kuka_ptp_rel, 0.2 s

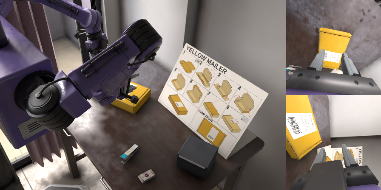R joints 113 8 31 124 -23 86 -148, 501 -40 166, 88 28 -37, 36 11 93, 50. L joints 106 49 60 110 -63 -71 4, 481 163 166, 5 -16 -99, 95 30 0, 50. Torso joints 776. Base. Camera -109 -792 957, 49 56 -67, 75 -66 0

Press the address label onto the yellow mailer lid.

END
